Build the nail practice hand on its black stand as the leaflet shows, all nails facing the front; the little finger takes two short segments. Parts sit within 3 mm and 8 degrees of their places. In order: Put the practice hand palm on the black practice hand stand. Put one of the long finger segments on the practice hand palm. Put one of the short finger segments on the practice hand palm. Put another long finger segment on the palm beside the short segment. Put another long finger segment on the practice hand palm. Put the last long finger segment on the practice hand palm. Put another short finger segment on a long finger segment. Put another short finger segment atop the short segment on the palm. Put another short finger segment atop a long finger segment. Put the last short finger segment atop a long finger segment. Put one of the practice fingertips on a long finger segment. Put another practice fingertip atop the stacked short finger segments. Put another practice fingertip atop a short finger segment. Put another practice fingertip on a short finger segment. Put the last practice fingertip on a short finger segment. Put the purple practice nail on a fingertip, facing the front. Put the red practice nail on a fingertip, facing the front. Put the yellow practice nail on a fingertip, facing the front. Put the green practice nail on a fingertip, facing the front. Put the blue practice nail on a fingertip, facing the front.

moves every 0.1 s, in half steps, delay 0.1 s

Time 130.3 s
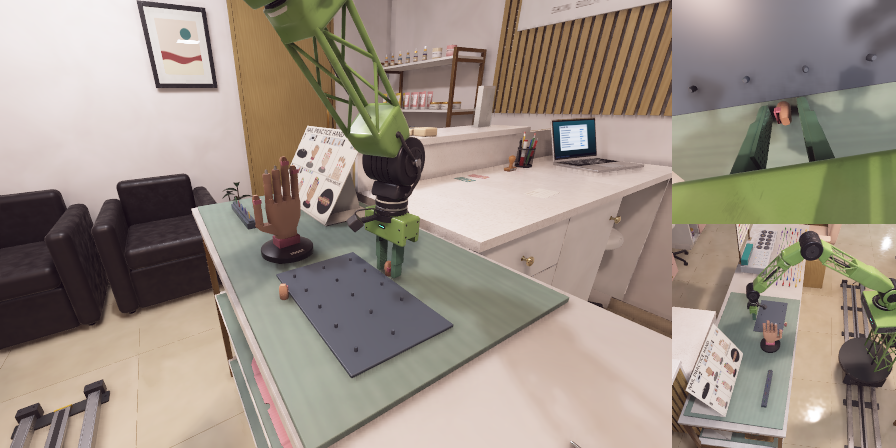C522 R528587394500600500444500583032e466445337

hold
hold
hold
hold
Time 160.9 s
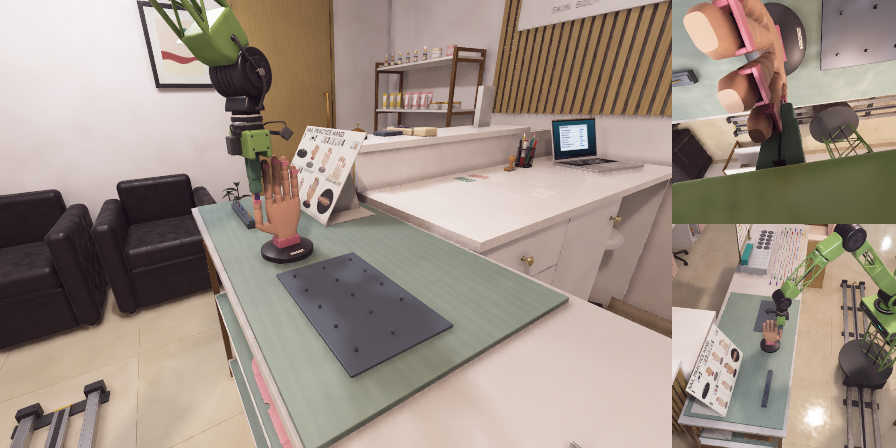C522 R457548414500600500558500419000e412406342

hold
hold
hold
R500500500500500500510
R500500500500500500503
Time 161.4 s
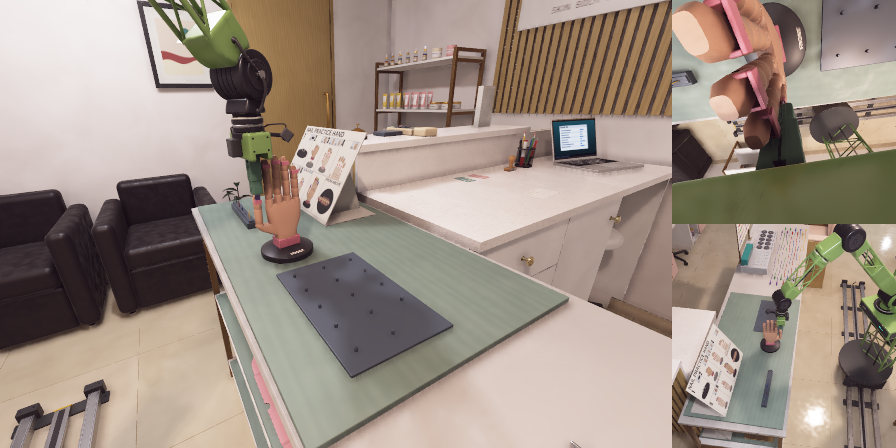C522 R457548414500600500558500419000e412407342

R500492500500500500510
R500480500
R500478500
R500488500
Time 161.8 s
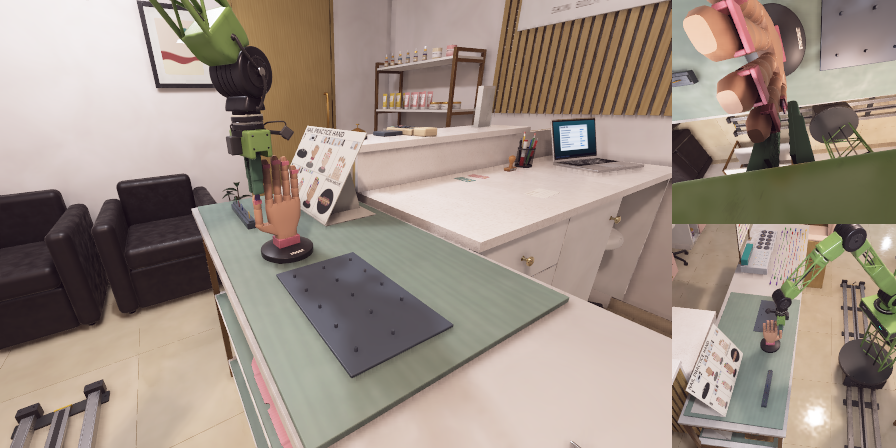C522 R457547414500600500558500419016e411406341

hold
hold
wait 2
R492480510500502500500
R482464523500508500500
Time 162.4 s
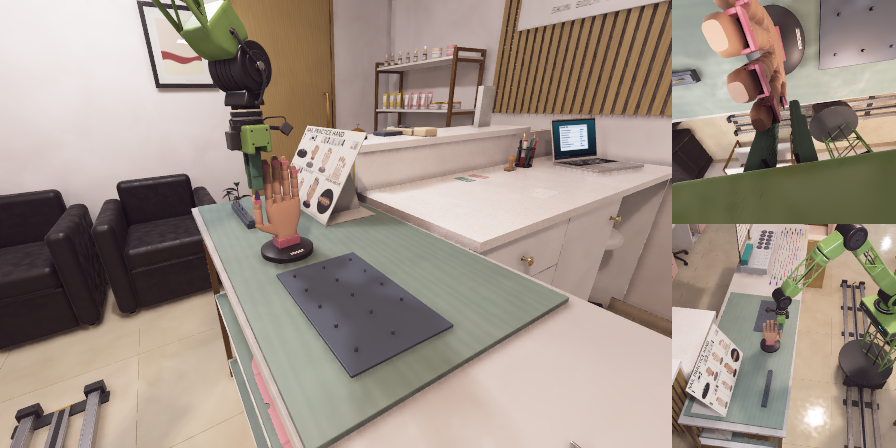C522 R457545414500600500558500419016e411405341

R461472545500520500500
R446496565500532500500
R436516579500540500500
R435526578500546500500
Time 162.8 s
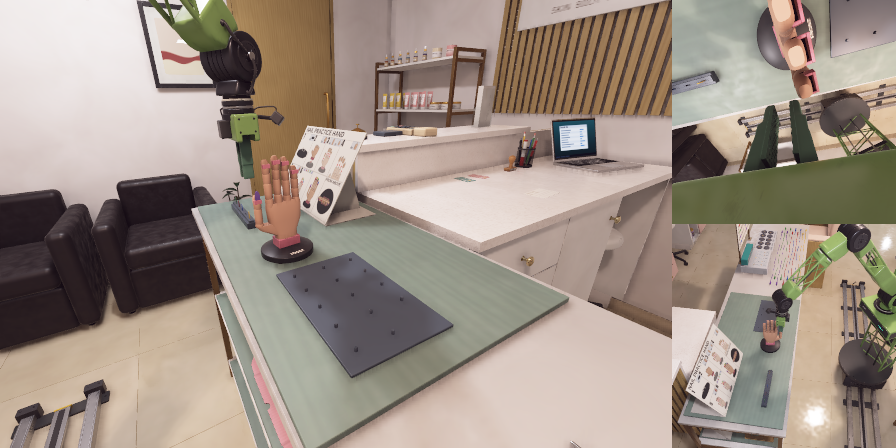C522 R448541426500600500542500409016e404407347

R437534578500552500500
R439536580500556500500
R443536582500560500500
R448536586500562500500
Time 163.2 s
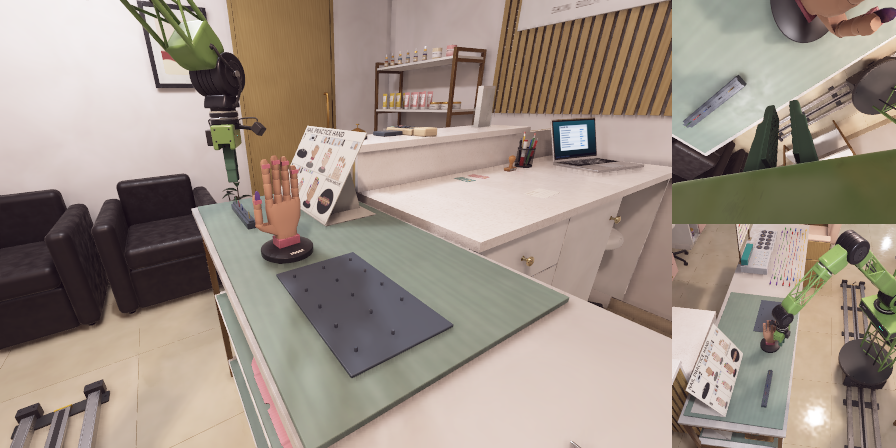C522 R434548443500600499504499400016e398416360

R456536590502562499500
R461536594503562500500
R469536595503562500500
R475536596500560500500
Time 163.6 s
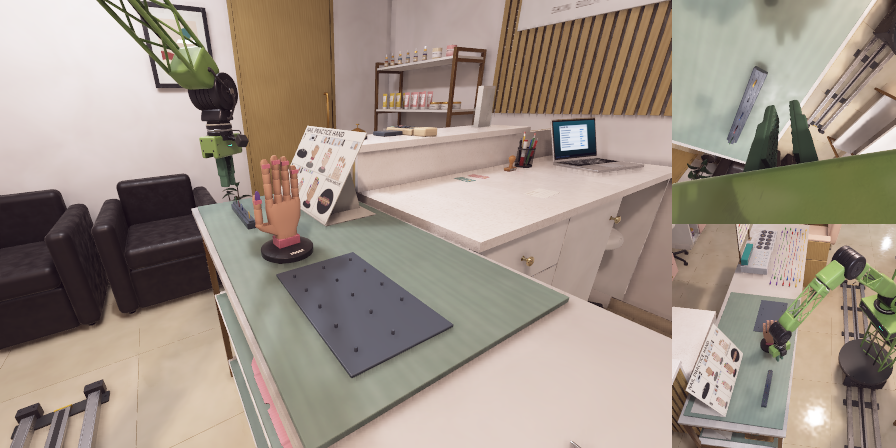C522 R425555463500600500458500409016e394429374

R478536598500556500500
R480536597502552499500
R484538592502546499500
R485540586502540499500
